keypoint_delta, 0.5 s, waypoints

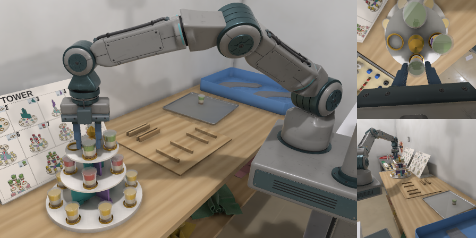R -208 409 690, 0 100 1, 99 0 16, 37. Camera 630, 3 43 90, 100 -6 0

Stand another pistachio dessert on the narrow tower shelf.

R500500500489500498511500501
